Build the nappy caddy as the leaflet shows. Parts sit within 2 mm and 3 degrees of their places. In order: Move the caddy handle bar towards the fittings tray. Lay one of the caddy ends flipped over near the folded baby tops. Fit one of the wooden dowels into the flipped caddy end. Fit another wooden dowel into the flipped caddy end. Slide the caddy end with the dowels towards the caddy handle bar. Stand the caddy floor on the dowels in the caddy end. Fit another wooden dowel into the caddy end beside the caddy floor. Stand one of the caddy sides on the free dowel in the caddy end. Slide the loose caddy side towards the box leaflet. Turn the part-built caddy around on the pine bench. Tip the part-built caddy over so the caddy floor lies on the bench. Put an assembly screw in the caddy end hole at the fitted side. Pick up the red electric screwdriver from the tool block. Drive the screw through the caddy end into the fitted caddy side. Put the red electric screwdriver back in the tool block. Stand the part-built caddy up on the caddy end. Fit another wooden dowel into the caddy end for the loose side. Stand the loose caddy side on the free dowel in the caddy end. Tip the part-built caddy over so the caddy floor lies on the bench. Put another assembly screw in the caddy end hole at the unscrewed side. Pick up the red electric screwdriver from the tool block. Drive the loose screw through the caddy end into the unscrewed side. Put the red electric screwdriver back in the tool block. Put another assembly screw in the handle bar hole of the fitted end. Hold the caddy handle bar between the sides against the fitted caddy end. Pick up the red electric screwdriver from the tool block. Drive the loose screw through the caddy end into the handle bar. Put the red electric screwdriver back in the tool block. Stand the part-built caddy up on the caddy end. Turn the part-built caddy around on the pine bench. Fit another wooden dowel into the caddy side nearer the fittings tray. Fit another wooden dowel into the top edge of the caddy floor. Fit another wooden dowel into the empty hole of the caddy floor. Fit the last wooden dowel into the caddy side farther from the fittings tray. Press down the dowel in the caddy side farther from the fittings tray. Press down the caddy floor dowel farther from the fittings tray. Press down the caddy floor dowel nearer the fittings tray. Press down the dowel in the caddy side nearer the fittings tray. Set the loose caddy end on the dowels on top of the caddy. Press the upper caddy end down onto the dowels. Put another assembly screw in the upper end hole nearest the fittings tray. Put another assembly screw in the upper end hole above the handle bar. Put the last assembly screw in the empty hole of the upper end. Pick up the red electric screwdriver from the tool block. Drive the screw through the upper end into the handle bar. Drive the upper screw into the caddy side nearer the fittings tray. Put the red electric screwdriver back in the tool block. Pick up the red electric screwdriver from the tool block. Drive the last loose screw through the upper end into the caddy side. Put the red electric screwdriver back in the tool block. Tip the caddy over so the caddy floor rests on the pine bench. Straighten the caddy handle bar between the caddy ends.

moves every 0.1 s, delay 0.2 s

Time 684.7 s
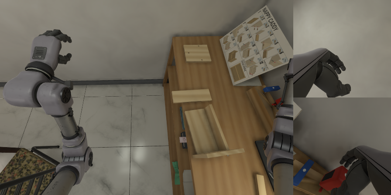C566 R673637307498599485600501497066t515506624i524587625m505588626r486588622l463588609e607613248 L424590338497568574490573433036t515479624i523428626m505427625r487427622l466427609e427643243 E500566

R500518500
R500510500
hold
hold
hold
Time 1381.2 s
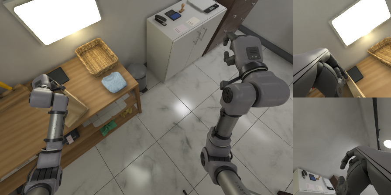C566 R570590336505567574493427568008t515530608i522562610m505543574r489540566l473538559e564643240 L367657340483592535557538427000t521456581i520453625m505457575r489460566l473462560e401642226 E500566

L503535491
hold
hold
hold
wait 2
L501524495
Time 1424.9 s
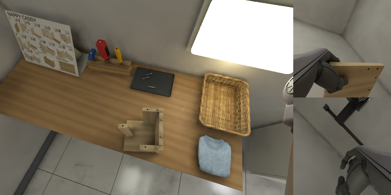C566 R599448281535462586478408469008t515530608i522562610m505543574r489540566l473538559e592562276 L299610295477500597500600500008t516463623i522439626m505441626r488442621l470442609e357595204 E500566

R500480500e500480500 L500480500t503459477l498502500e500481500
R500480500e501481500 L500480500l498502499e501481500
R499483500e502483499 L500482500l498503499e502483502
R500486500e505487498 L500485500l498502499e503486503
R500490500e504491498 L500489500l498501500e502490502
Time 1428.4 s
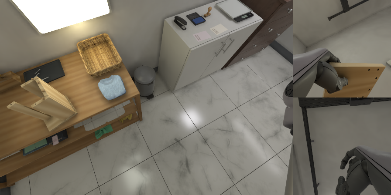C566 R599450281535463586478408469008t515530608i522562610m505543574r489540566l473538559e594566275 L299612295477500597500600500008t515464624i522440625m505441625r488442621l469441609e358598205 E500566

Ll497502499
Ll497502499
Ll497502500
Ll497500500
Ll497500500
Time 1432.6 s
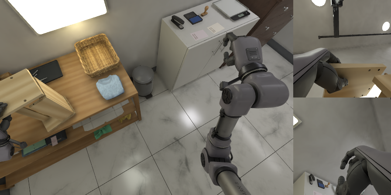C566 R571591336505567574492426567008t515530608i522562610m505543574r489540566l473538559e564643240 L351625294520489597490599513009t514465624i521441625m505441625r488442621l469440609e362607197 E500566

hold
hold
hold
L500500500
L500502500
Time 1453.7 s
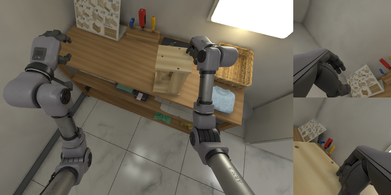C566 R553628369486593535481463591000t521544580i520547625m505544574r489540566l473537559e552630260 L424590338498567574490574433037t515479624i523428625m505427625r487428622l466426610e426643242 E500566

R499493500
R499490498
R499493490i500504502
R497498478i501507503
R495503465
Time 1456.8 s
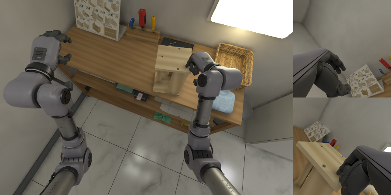C566 R549628345486592536482461590000t521544580i521551626m505544574r489540566l473537559e547643243 L424590338498567574490574433037t515479624i523428625m505427625r487428622l466426610e426644242 E500566

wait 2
Ri499485494
Ri499484494
Ri499486494
R499527496i499483493
R499526495
R499520497
R499512500i499485493
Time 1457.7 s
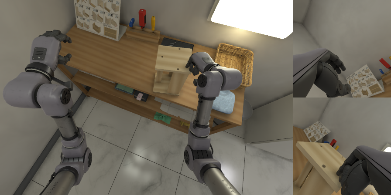C566 R549628345486592537482461590000t521544580i521549625m505544574r489540566l473537559e547643243 L424590338498567574490574433037t515479624i523428625m505427625r487428622l466426610e426644242 E500566

R499503501
R499494501
R500490501i499488494
R500489504i500495497
R502495512i500502501
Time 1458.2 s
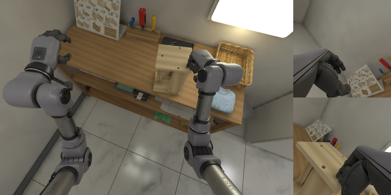C566 R549627346487594532481466592000t521542581i520540622m505544574r489540566l473537559e547639249 L424590338498567574490574433037t515479624i523428625m505427625r487428622l466426610e426643243 E500566

R503500522i500505502
R505501534
R506501541i500503501
R506501540i500505502
R505502534
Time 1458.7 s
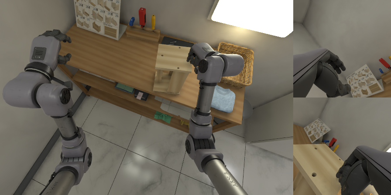C566 R551625357487594531481467592000t521543581i520543623m505544574r489540566l473537559e550633257 L424590338498567574490574433037t515479624i523428625m505427625r487428622l466426610e426643243 E500566

R504506522i500502501
R502510512i500501500
R501511504
R500508500
R500509497i500502501
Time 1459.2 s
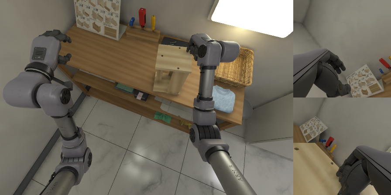C566 R553628370487594531481466592000t521544580i520546624m505544574r489540566l473537559e551628263 L424590338498567574490574433037t515479624i523428625m505427625r487428622l466426610e426643243 E500566

R500512496i500503501
R500514496
R500517496i500501500
R500519495
R501521494i500501500
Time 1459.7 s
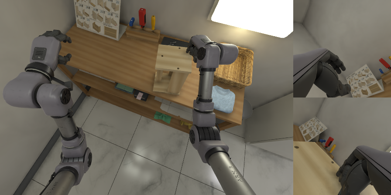C566 R553628369487593534481464592000t521544580i520546624m505544574r489540566l473537559e551630261 L424590338498567574490574433037t515479624i523428625m505427625r487428622l466426610e426643242 E500566

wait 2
Ri500501500
hold
R500521495
R500523495
R500526495i500501501
R500528494
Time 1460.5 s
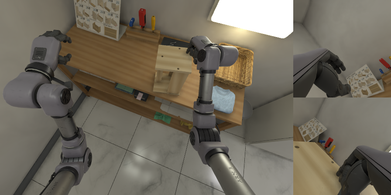C566 R553628369486593535481463591000t521544580i520547624m505544574r489540566l473537559e552631260 L424590338498567574490574433037t515479624i523428625m505427625r487428622l466426610e426643242 E500566

R499529494
R499530494
hold
hold
R498531495i500499500
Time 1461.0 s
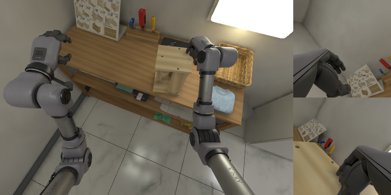C566 R553628368486592536482462591000t521544580i521550625m505544574r489540566l473537559e552631259 L424590338498567574490574433037t515479624i523428625m505427625r487428622l466426610e426644242 E500566

hold
Ri500498499
R498530495
Ri500499500
R498529495
R498523497
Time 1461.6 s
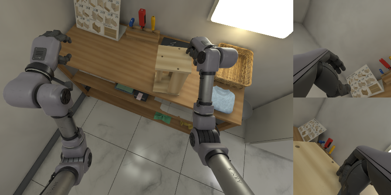C566 R553629368486592536482462590000t521544580i520548625m505544574r489540566l473537559e552631259 L424590338498567574490574433037t515479624i523428625m505427625r487428622l466426610e426644242 E500566

R498515501i500498499
R498506503i500497499
R498498503i500498499
R499494501i500497499
R499491499
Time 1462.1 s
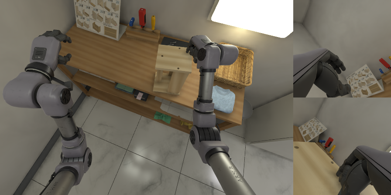C566 R553628370486593533481465592000t521544580i520546624m505544574r489540566l473537559e552628262 L424590338498567574490574433037t515479624i523428625m505427625r487428622l466426610e426643243 E500566

R498494489i500501500
R497499478i500502501
R495503465
R494503459
R494502461
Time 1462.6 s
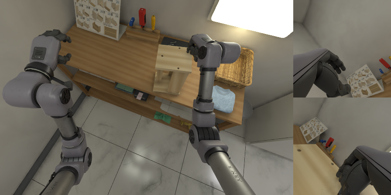C566 R552626364487594532481466592000t521544580i520547624m505544574r489540566l473537559e550632258 L424590338498567574490574433037t515479624i523428625m505427625r487428622l466426610e426643243 E500566

R495503466
R497506476
R498510487
R499510494
R499509496
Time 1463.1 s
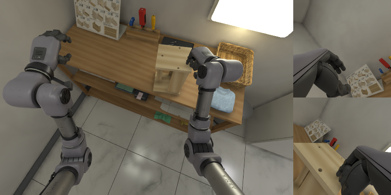C566 R549627347487594532481466592000t521544580i520547624m505544574r489540566l473537559e547640248 L424590338498567574490574433037t515479624i523428625m505427625r487428622l466426610e426643243 E500566

R499512496499499500500
R499514496
R499517496
R499520495i500497499
R498522494i500496499
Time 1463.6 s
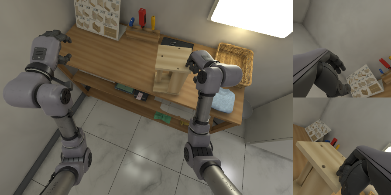C566 R549628346487593534481464591000t521544580i521550625m505544574r489540566l473537559e547641245 L424590338498567574490574433037t515479624i523428625m505427625r487428622l466426610e426643242 E500566

R498524494i500495498
hold
Ri499492497
Ri499492497
Ri499492497
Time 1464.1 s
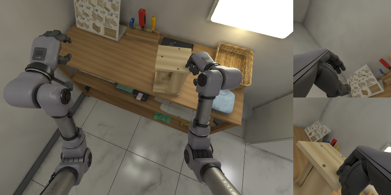C566 R549629345486592536481462591000t521544580i521551626m505544574r489540566l473537559e547643244 L424590338498567574490574433037t515479624i523428625m505427625r487428622l466426610e426644242 E500566

R498524495i499492497
R498525495i499491497
R498526495
R498527494i499491496
R498528494i499490496
hold
R498528495i499490496
hold
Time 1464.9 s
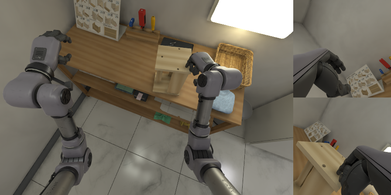C566 R549629345486592537481461590000t521544580i521552626m505544574r489540566l473537559e547643243 L424590338498567574490574433037t515479624i523428625m505427625r487428622l466426610e426644242 E500566

Ri499489496
Ri499488495
R498528496i499487495
Ri499484494
Ri499483493
R498527496
R498520498i499483493
R498512500
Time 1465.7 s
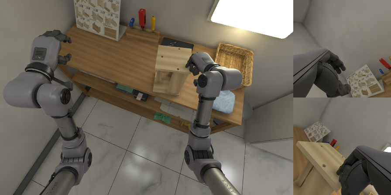C566 R549629345486592537481461590000t521544580i521551626m505544574r489540566l473537559e547643243 L424590338498567574490574433037t515479624i523428625m505427625r487428622l466426610e426644242 E500566

R498503502i499483493
R498495502i499484493
R499491501i499487493
R500486501i500495497
R500476501i500503501
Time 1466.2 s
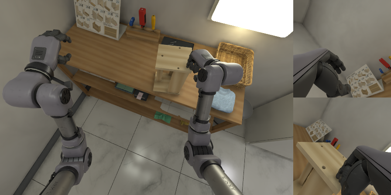C566 R549626347487594532481466592000t521543581i520539621m505544574r489540566l473537559e547640249 L424590338498567574490574433037t515479624i523428625m505427625r487428622l466426610e426643243 E500566

R500468500i501507504
R500475500i501509504
R500490500i501507503
R500500500
hold
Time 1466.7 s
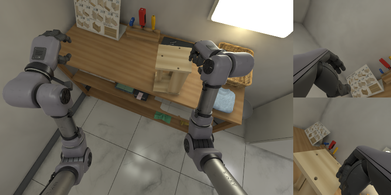C566 R549616347487594532481466592000t521544580i520545623m505544574r489540566l473537559e547635254 L424590338498567574490574433037t515479624i523428625m505427625r487428622l466426610e426643243 E500566

Ri500500501
hold
R500492500
R500477500
R500460500
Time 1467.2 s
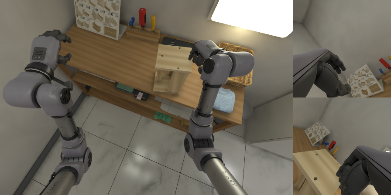C566 R549615347487594532481466592000t521544580i520546624m505544574r489540566l473537559e547635255 L424590338498567574490574433037t515479624i523428625m505427625r487428622l466426610e426643243 E500566

R500448500
R500442500
R500438500
R500441500
R500448500
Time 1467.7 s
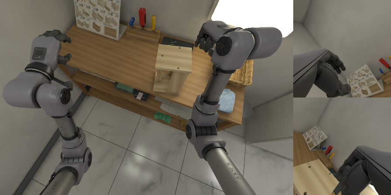C566 R549589347487594532481466592000t521544580i520546624m505544574r489540566l473537559e547620270 L424590338498567574490574433037t515479624i523428625m505427625r487428622l466426610e426643243 E500566

R500456500
R500468500
R500480500
R500492500
R500498500
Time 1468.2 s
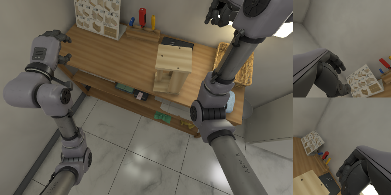C566 R549569347487594532480466592000t521544580i520546624m505544574r489540566l473537559e547604279 L424590338498567574490574433037t515479624i523428625m505427625r487428622l466426610e426643243 E500566

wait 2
B501498502
B505493510
B511485521
B517477533
B523469545
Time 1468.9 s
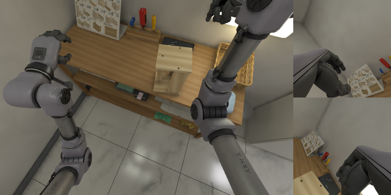C566 R549569347487594532481466592000t521544580i520546624m505544574r489540566l473537559e548604280 L424590338498567574490574433037t515479624i523428625m505427625r487428622l466426610e427643243 E500566

B529463555
B534457564
B538452570
B541449575
B544446581
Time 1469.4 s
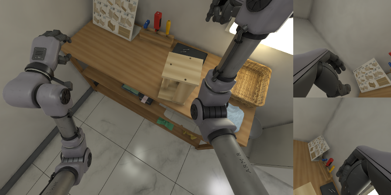C566 R549568347487594532481466592000t521544580i520546624m505544574r489540566l473537559e548604282 L424590338498567574490574433037t515479624i523428625m505427625r487428622l466426610e428643243 E500566

B545445584
B545445583
B545446582
B543447579
B540450574
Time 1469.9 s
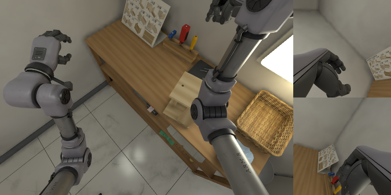C566 R549569347487594532480466592000t521544580i520546624m505544574r489540566l473537559e548604283 L424590338498567574490574433037t515479624i523428625m505427625r487428622l466426610e428643243 E500566

B537454569
B533458563
B528464554
B522471543
B516479531
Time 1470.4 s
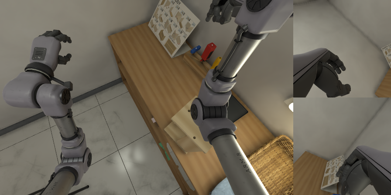C566 R549568347487594532480466592000t521544580i520546624m505544574r489540566l473537559e548604281 L424590338498567574490574433037t515479624i523428625m505427625r487428622l466426610e427643242 E500566

B510486520
hold
hold
hold
hold
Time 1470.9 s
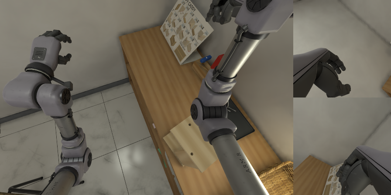C566 R549568347487594532480466592000t521544580i520546624m505544574r489540566l473537559e547604279 L424590338498567574490574433037t515479624i523428625m505427625r487428622l466426610e426643243 E500566

hold
hold
hold
R505484499506499500500
R512467497512498501500
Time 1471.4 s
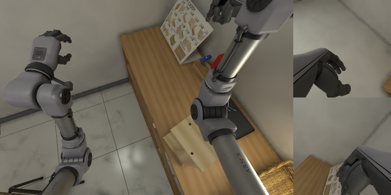C566 R549568347487594532481466592000t521544580i520546624m505544574r489540566l473537559e548604279 L424590338498567574490574433037t515479624i523428625m505427625r487428622l466426610e426643243 E500566

R519451493518497502500
R523447490520497502500
R528448484521497502500
R533452480521498502500
R534467478518499503500
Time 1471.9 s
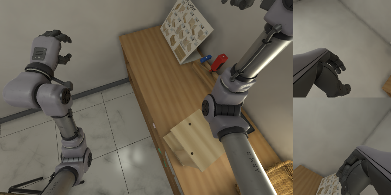C566 R557548344484583554478444580000t521544580i520546624m505544574r489540566l473537559e564599280 L424590338498567574490574433037t515479624i523428625m505427625r487428622l466426610e426643243 E500566

R535481478514500504500
R533502482508502505500
R531518487502503507500
R529535492497505508500
R529546497494507509500
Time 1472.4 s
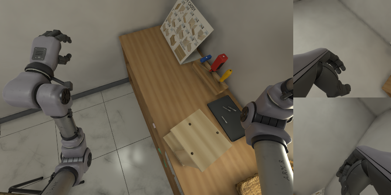C566 R573537334481566572482425564000t521544580i520546624m505544574r489540566l473537559e596604264 L424590338498567574490574433037t515479624i523428625m505427625r487428622l466426610e426643243 E500566

R528555501492508509500
R526558504492508509500
R524560504491509508500
R522560504491509506500
R522561503492509505500
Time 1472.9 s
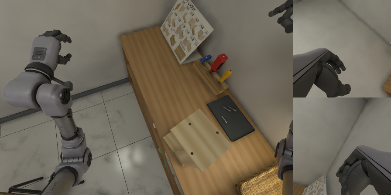C566 R587563334479571567502432573000t521544580i520546624m505544574r489540566l473537559e616612235 L424590338498567574490574433037t515479624i523428625m505427625r487428622l466426610e426643243 E500566

R521560501493509505500
R521561497493509504500
R520560495493509503500
R519560493493509502500
R519561490494509501500
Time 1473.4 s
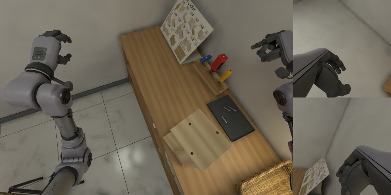C566 R598594333482578560520443580000t521544580i520546624m505544574r489540566l473537559e621615216 L424590338498567574490574433037t515479624i523428625m505427625r487428622l466426610e426643243 E500566

R518560486494508500500
R518560484494507499500
R516559481494507499500
R515559478494507498500
R513557474494506497500
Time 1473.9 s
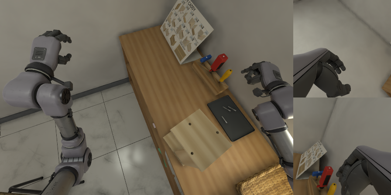C566 R608625327490584554532452581000t521544580i520546624m505544574r489540566l473537559e619620201 L424590338498567574490574433037t515479624i523428625m505427625r487428622l466426610e426643243 E500566

R512556471494506497500
R511554469494505497500
R509553467494505497500
R508552464494504496500
R506549462494503496500
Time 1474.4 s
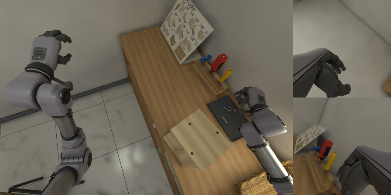C566 R614654312499589545539458582000t521544580i520546624m505544574r489540566l473537559e614625187 L424590338498567574490574433037t515479624i523428625m505427625r487428622l466426610e426643243 E500566

R504544463494503496500
R502539466494502496500
R501530473495501497500
R501521480496501498500
R501510490
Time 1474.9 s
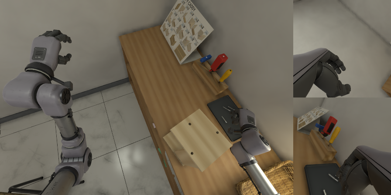C566 R617677293508593536540464584000t521544580i520546624m505544574r489540566l473537559e607627174 L424590338498567574490574433037t515479624i523428625m505427625r487428622l466426610e426643243 E500566

R500504496
hold
hold
hold
hold
R500508501
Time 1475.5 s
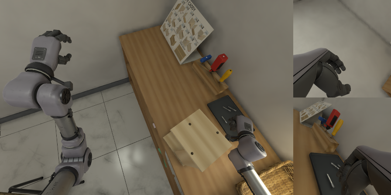C566 R617681289509594533540466585000t521544580i520546624m505544574r489540566l473537559e606627172 L424590338498567574490574433037t515479624i523428625m505427625r487428622l466426610e426643243 E500566

R500517501
R500523500
R500523499
R501520500
R501516500
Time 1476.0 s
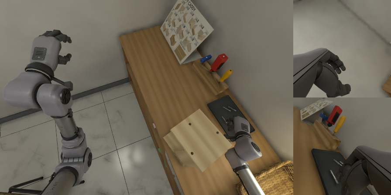C566 R617689289509594534540466585000t521544580i520546624m505544574r489540566l473537559e600633173 L424590338498567574490574433037t515479624i523428625m505427625r487428622l466426610e427643243 E500566

R504509502
R507503503
R509500504
R509499504
hold
